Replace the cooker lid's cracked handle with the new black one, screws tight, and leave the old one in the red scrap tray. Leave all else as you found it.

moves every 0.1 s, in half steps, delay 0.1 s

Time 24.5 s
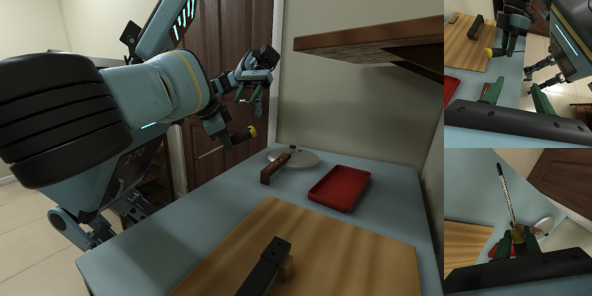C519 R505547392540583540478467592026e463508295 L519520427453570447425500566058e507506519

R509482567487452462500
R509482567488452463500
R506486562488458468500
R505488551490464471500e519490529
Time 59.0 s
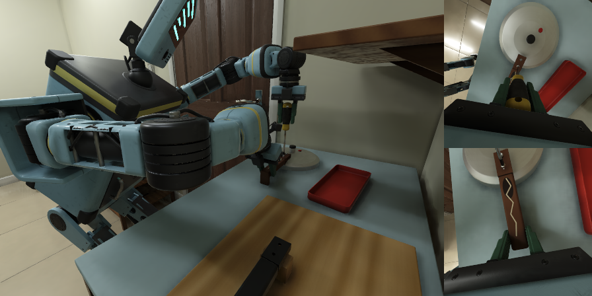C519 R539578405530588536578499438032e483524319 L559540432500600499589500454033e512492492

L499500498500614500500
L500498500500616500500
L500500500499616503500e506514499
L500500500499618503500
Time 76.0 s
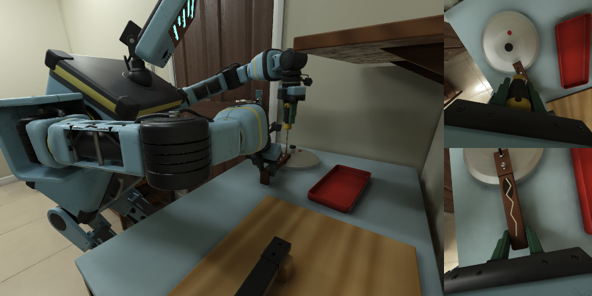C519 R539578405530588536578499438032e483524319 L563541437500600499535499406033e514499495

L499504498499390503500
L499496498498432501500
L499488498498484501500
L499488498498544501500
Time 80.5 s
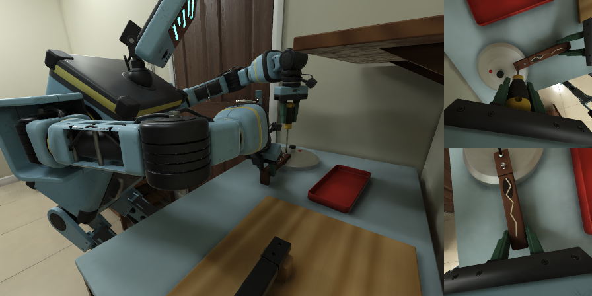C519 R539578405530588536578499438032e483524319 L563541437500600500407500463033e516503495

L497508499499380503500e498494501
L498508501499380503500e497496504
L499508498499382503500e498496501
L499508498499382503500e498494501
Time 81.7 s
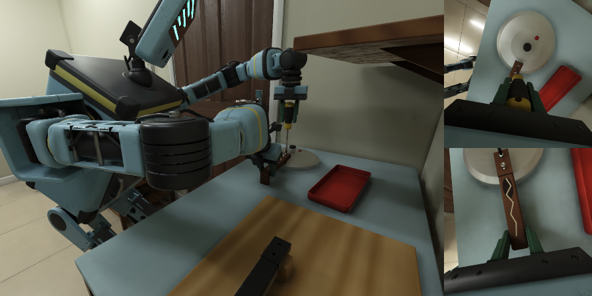C519 R539578405530588536578499438032e483524319 L563540437500600498588499453033e513497495

L500500500500614500500e504510498
L500500500500616500500
L500498500500616500500
L500500500500618500500e503506496
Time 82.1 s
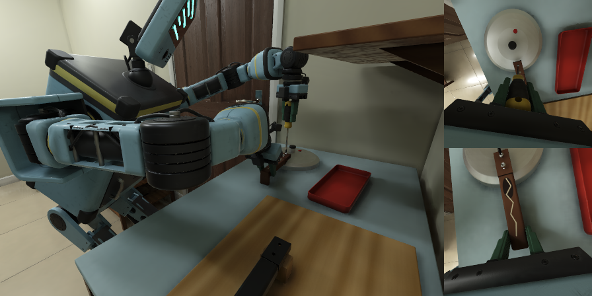C519 R539578405530588536578499438032e483524319 L563539437499600499530499405033e514499495

L500500500500618500500
L500498500500616500500
L500500500500616500500e501510502
L500500500500618500500
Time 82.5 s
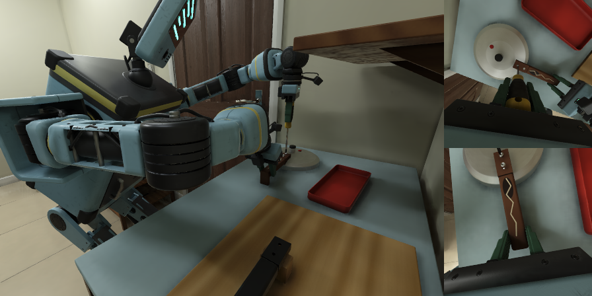C519 R539578405530588536578499438032e483524319 L563539437499600500446499416033e515501494

L501498502500618500500
L500500500500618500500e501506502
L500500500500616500500
L500498500500616500500
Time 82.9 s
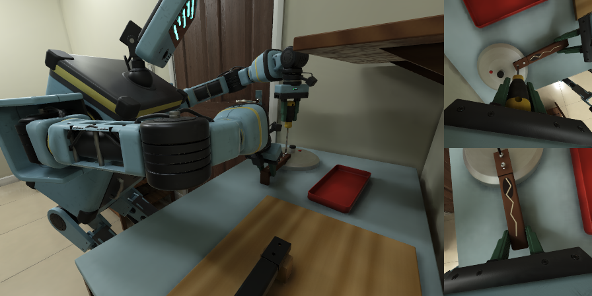C519 R539578405530588536578499438032e483524319 L563539437499600501401500489033e516503494

L500500500500618500500e501506502
L500500500500618500500
L500500500500618500500e501504502
L500500500500618500500
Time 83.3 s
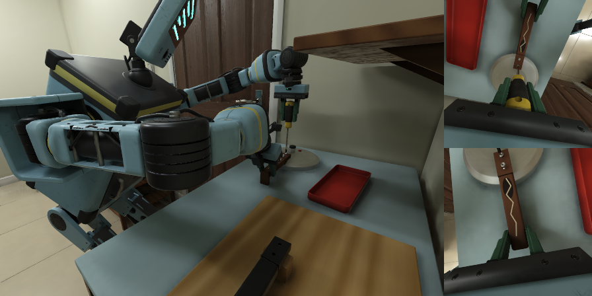C519 R539578405530588536578499438032e483524319 L563539437501600501428500570033e516505494

L500500500500618500500
L500500500500616500500e500508504
L500500500500616500500
L499500498498610501500e501504502
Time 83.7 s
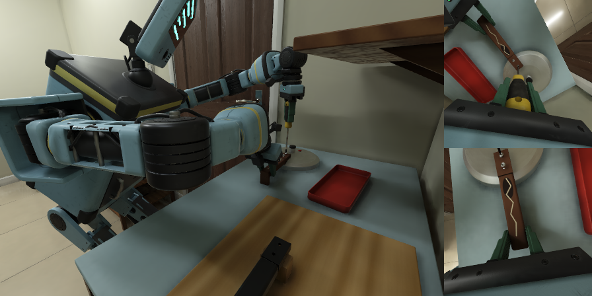C519 R539578405530588536578499438032e483524319 L563539437501600500509500600033e517506495

L499508498498568501500
L500516500500524500500
hold
L500510500
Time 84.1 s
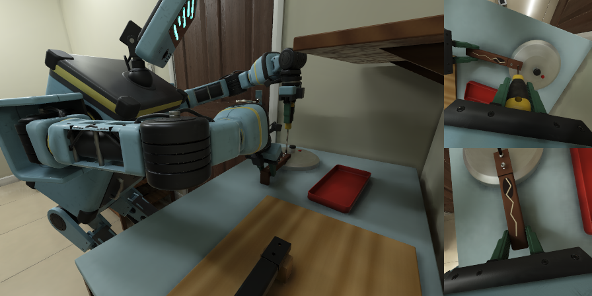C519 R539578405530588536578499438032e483524319 L563540437502600499558500582033e517508495

hold
hold
L500508500500450500500
L500508500500402500500e495482503
L500508500499384503500e492472502
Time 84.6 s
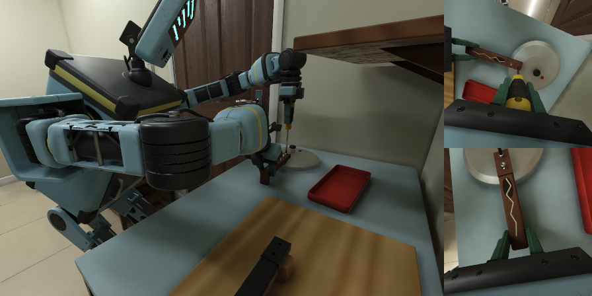C519 R539578405530588536578499438032e483524319 L563541437502600499546500589033e517508495

L501508502499380503500e496484500
L500508500501380502500e498492496
L500508500501380502500e498494496
L500508500501380502500e498494496
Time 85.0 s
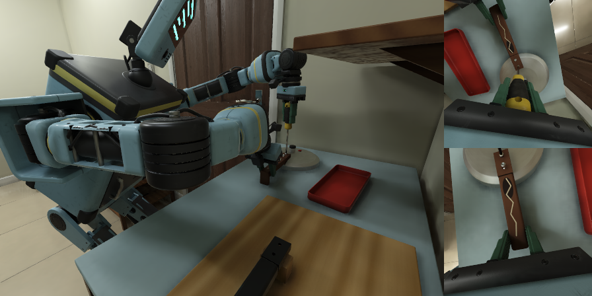C519 R539578405530588536578499438032e483524319 L563541437502600500461501592033e516503495

L498508501501380502500e497494499
L498508501501380502500e499496498
L498508501499380503500e499494498
L500508500499380503500e499496498
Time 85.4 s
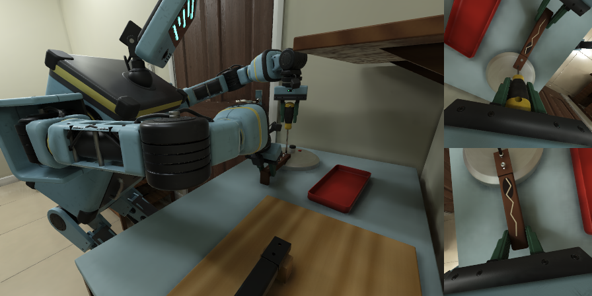C519 R539578405530588536578499438032e483524319 L563541437501600501404501528033e515501495

L499508498501382502500e498494496
L499508498501382502500e498492496
L497508499499380503500e497490499
L498508501499380503500e496492502
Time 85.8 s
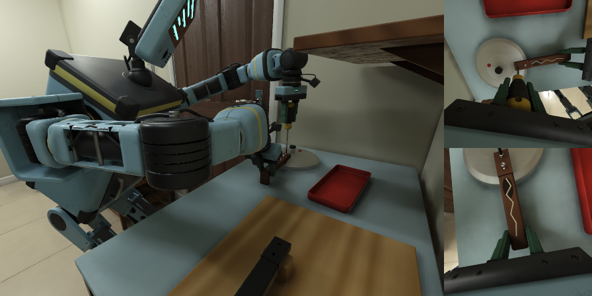C519 R539578405530588536578499438032e483524319 L563541437500600501417501444033e514499495

L499508498499380503500e497492499
L499508498499384503500e499502503
L499508498498390501500e500504504
L500508500498388501500e498498505
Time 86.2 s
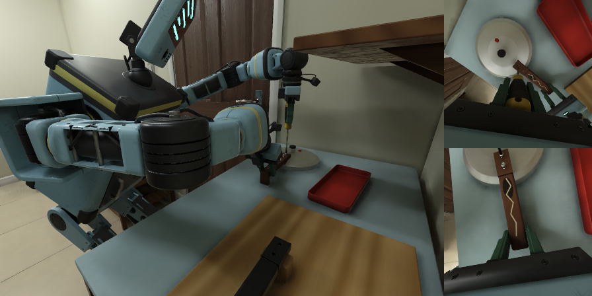C519 R539578405530588536578499438032e483524319 L563540437500600500490500400033e514497495

L500508500498382501500e498492501
L499508498498380501500e496490502
L499508498500384500500e496490500
L500502500500420500500e497490499
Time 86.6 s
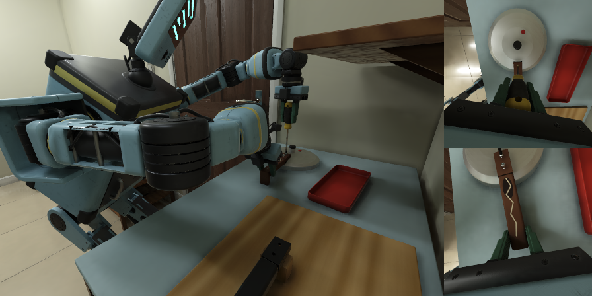C519 R539578405530588536578499438032e483524319 L563540437500600499569499427033e513495495

L500494500499470503500
L500490500499532503500
L500492500500584500500
L500498500500610500500e503512501
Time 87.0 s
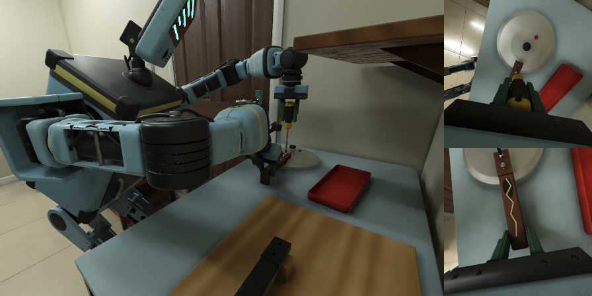C519 R539578405530588536578499438032e483524319 L563540437499600498583500445033e513495495

L500500500500616500500
L500498500500614500500e504508498
L500498500500610500500e499498498
L500500500500610500500
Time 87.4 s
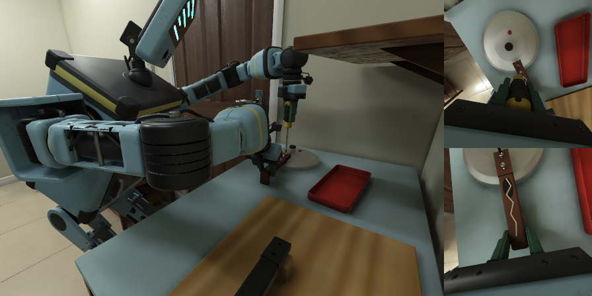C519 R539578405530588536578499438032e483524319 L563539437499600499514499401033e514497495

L500500500500614500500e504508498
L500500500500616500500
L500500500500616500500e504508498
L500500500500616500500
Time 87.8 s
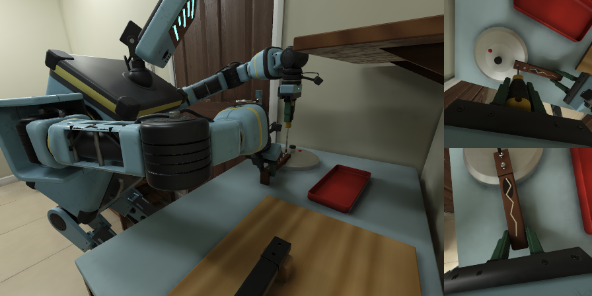C519 R539578405530588536578499438032e483524319 L563539437499600500435500424033e514498494

L500500500500618500500e503508501
L501500502500618500500
L500498500500618500500
L500500500500618500500e503508501
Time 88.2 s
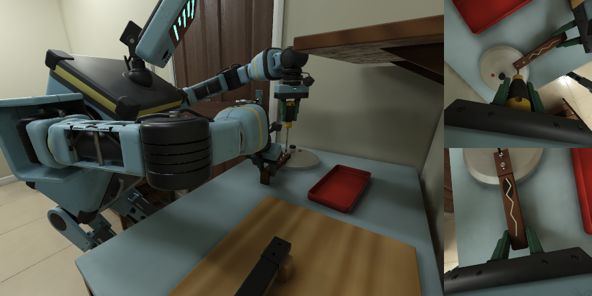C519 R539578405530588536578499438032e483524319 L563539437500600501400500502033e515501494

L500500500500618500500
L500498500500616500500e501504502
L500500500500616500500
L499500498500618500500
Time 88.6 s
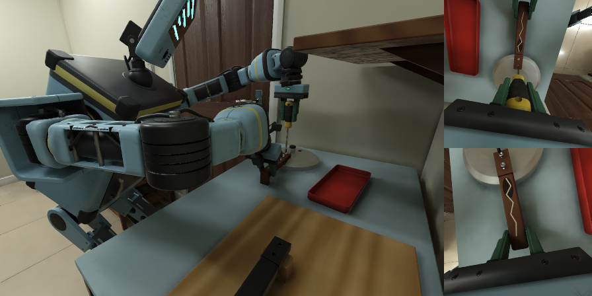C519 R539578405530588536578499438032e483524319 L563539437501600501438500579033e516502495

L499502498500618500500e501506502
L500498500499618498500
L500498500500616500500
L500506500500586500500e503508501
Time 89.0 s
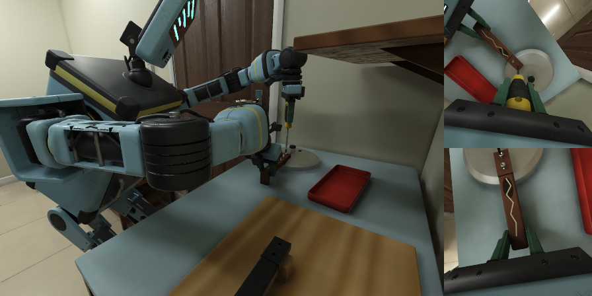C519 R539578405530588536578499438032e483524319 L563539437502600500522500597033e516504495

L500516500500540500500
L500514500
hold
hold
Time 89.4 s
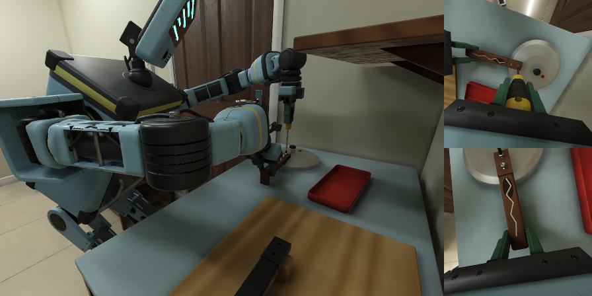C519 R539578405530588536578499438032e483524319 L563540437502600499558499581033e516506496

L500508500499490503500
L500508500498450501500
L500508500500406500500e498494501
L502508499501386502500e498492496
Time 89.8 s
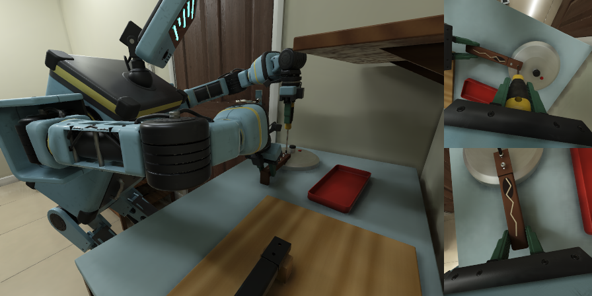C519 R539578405530588536578499438032e483524319 L563540437502600499545500589033e516506496

L502508499499380503500e497494499
L500508500500380500500e498498501
L500508500500380500500e499496498
L500508500499380503500e499496498
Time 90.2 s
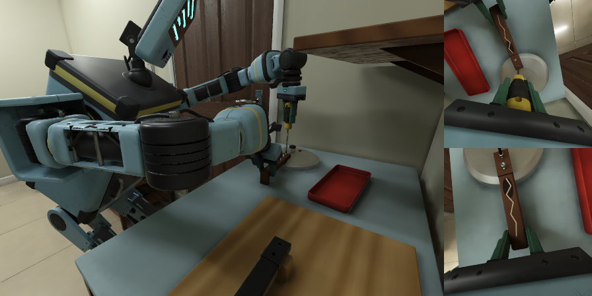C519 R538578405530588536578499438032e483524319 L563540437502600500461500592033e516504495

L500508500499380503500e499496498
L500508500501380502500e498492496
L499508498501380502500e496490497
L497508499500380500500e498494501
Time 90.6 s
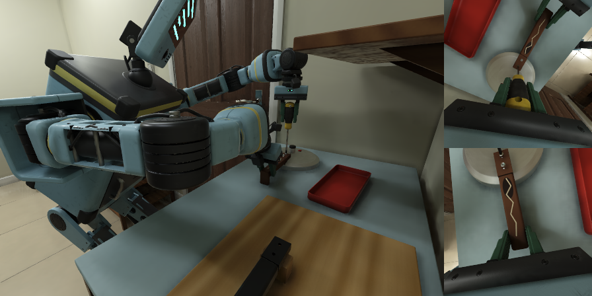C519 R539578405530588536578499438032e483524319 L563540437501600501404500528033e515502495

L497508499500380500500e498496501
L500508500499380503500e496496502
L500508500499380503500e497492499
L499508498498380501500e496490502
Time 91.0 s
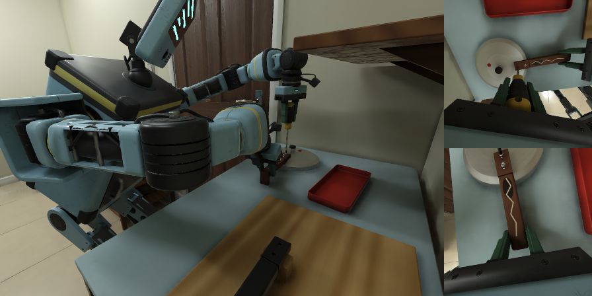C519 R539578405530588536578499438032e483524319 L563540437500600501412501453033e515500495

R500500500 L499508498498380501500e497496504
L499508498498382501500e497496504
L500508500498380501500e497494504
L500508500498380501500e496490502
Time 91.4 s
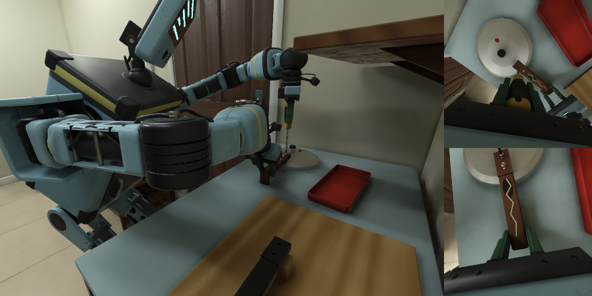C519 R538578405530588536578499438032e483524319 L563540437500600500491500400033e514497495

L502508499498380501500e496488500
L501508497498380501500e496488500
L501508497500388500500e496490500
L500500500500430500500e496490500
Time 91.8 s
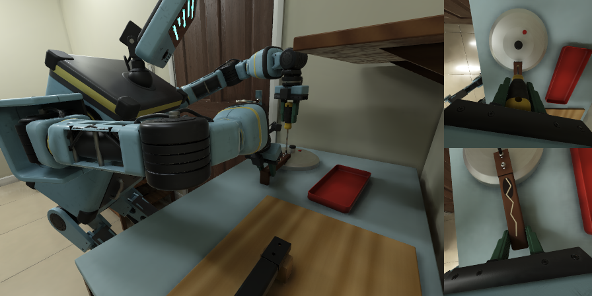C519 R538578405530588536578499438032e483524319 L563540437500600499572499430033e513494495

L500492500498482501500
L500490500498542501500
L500494500500592500500
L500500500500612500500e505510497
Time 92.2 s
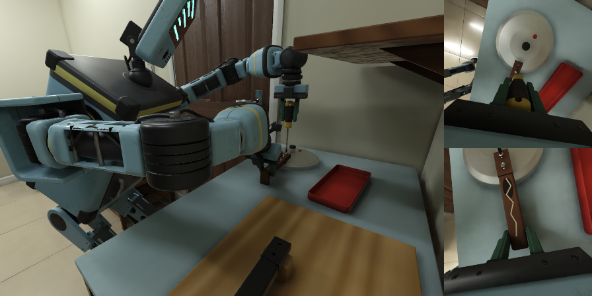C519 R539578405530588536578499438032e483524319 L563539437500600498582499442033e512494495

L500500500500616500500
L500498500500618500500
L501500502500618500500e505510497
L500500500500616500500
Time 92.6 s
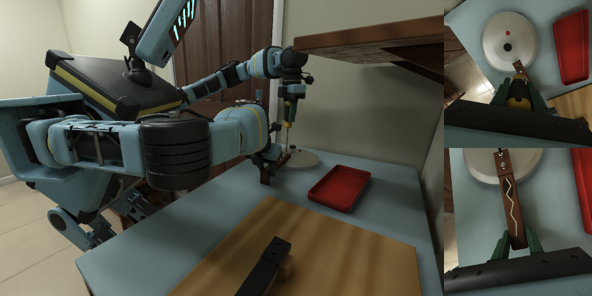C519 R539578405530588536578499438032e483524319 L563539437499600499509499400033e514497495

L499500498500616500500
L500500500500618500500e504508498
L501498502500618500500
L500498500500618500500
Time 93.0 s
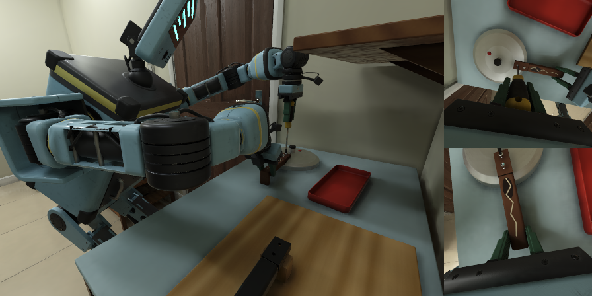C519 R539578405530588536578499438032e483524319 L563539437499600500429499430033e514499494

L500500500500616500500e503508501
L500500500500616500500
L500500500500618500500
L500502500500618500500e501506502
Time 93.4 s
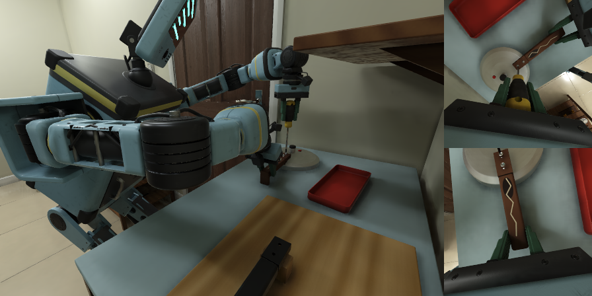C519 R539578405530588536578499438032e483524319 L563539437500600501400500500033e515501494

L500500500499618498500
L500498500499618498500
L500498500500616500500e503508501
L499500498500616500500
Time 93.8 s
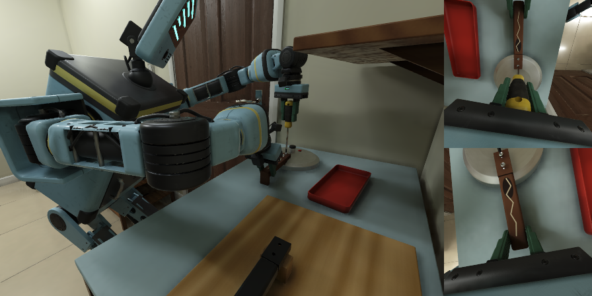C519 R539578405530588536578499438032e483524319 L563539437501600500446500584033e516503495

L499500498500618500500e501504502
L500500500500618500500
L500500500500610500500
L500510500500568500500
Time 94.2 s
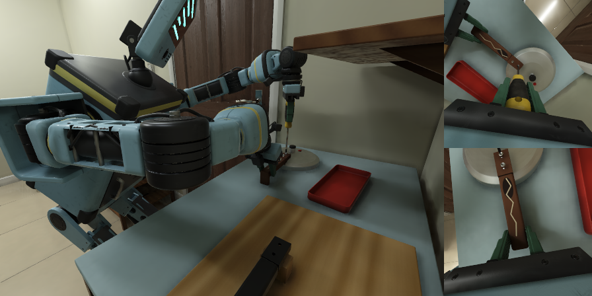C519 R539578405530588536578499438032e483524319 L563539437501600500520500598033e516505495

L500516500500524500500
L500512500
hold
hold
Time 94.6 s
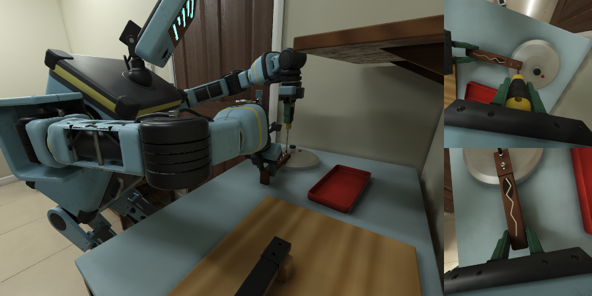C519 R538578405530588536578499438032e483524319 L563540437502600499558500581033e517507496

L500508500500450500500e498492501
L500508500500402500500e496490502
L500508500500382500500e496492502
L500508500499380503500e499496498
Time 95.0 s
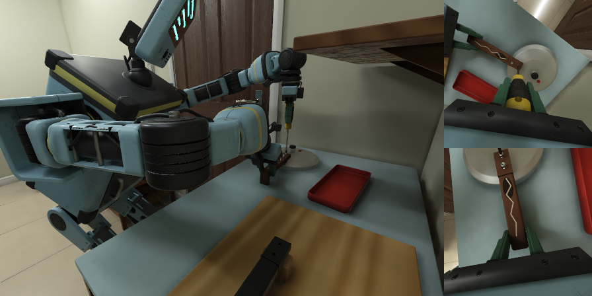C519 R538578405530588536578499438032e483524319 L563540437502600500526500596033e516505496

L500508500499380503500e499496498
L500508500501380502500e497496499
L500508500501380502500e497496499
L500508500501380502500e497496499
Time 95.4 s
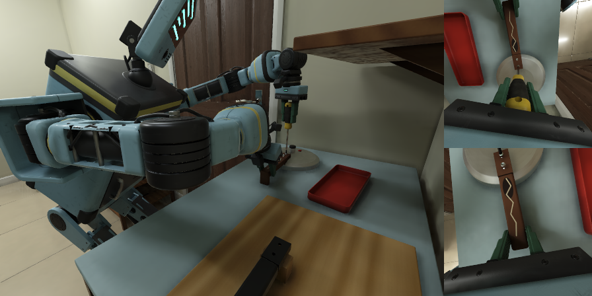C519 R539578405530588536578499438032e483524319 L563540437502600501442501581033e516503495

L500508500501382502500e497496499
L499508498500382500500e497492499
L499508498498380501500e498494501
L499508498498380501500e498496501
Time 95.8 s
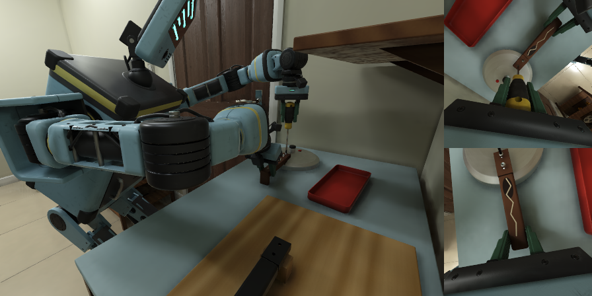C519 R538578405530588536578499438032e483524319 L563540437501600501400501507033e515501495

L499508498499380503500e496496502
L499508498499380503500e496494502
L499508498498380501500e498492501
L499510498498380501500e498492501
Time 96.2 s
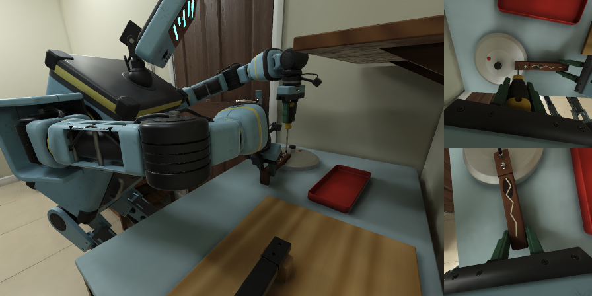C519 R539578405530588536578499438032e483524319 L563540437500600501432500427033e515499495

L499510498498380501500e498492501
L499510498498380501500e497494504
L502510499498382501500e496492502
L502510499498382501500e496490502
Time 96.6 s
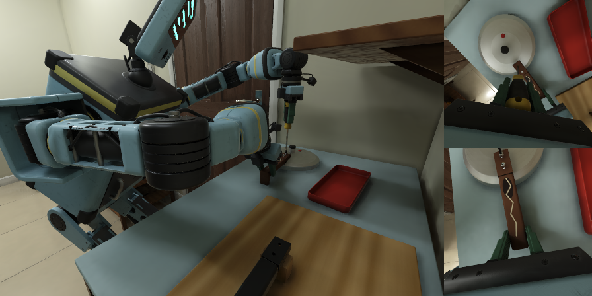C519 R538578405530588536578499438032e483524319 L563540437500600500514500401033e514497495

L502510499498380501500e496490502
L500508500500388500500e495490503
L500500500500428500500
L500492500500480500500
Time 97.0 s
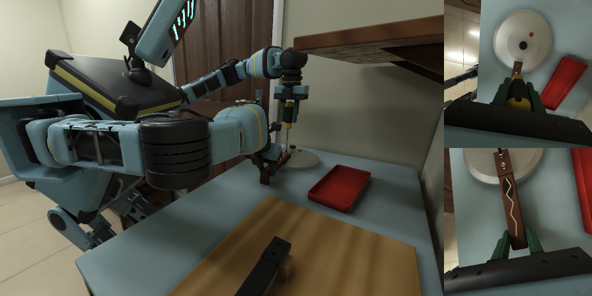C519 R538578405530588536578499438032e483524319 L563540437500600499584499445033e512494495

L500490500498544501500
L500494500500592500500e504506498
L500500500500612500500
L500500500500616500500
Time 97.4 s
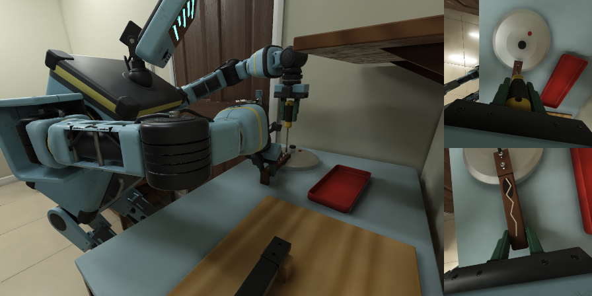C519 R539578405530588536578499438032e483524319 L563539437500600498568499427033e513495495

L500500500500618500500e505512497
L500498500500618500500
L500498500500618500500
L500500500500616500500e504506498
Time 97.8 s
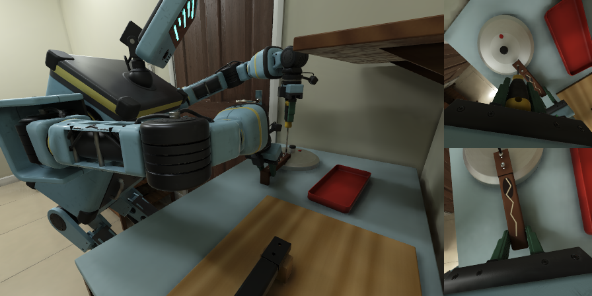C519 R539578405530588536578499438032e483524319 L563539437499600499487499401033e514498494

L500500500500616500500
L500500500500618500500
L500502500500618500500e503510501
L500498500500616500500
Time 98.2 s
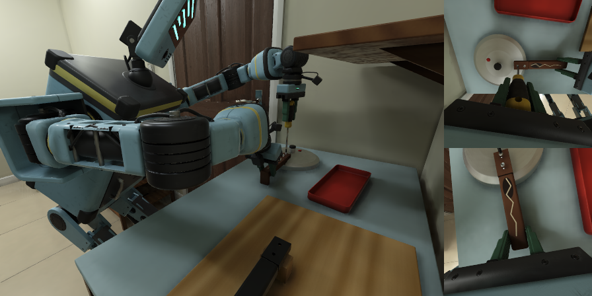C519 R539578405530588536578499438032e483524319 L563539437499600500415499448033e515500494

L500498500500616500500
L500500500500618500500e501506502
L500500500500618500500
L500498500500618500500
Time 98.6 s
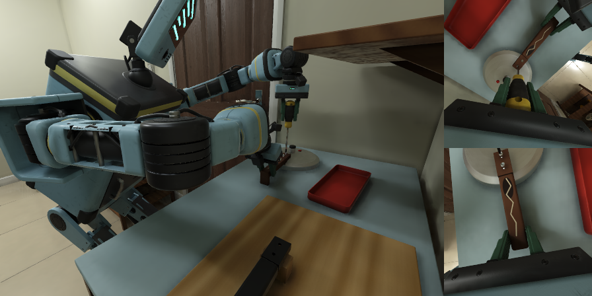C519 R539578405530588536578499438032e483524319 L563539437500600501405500532033e516502494

L500500500500618500500e503508501
L500500500500618500500
L500498500499616498500e502506504
L500500500499616498500
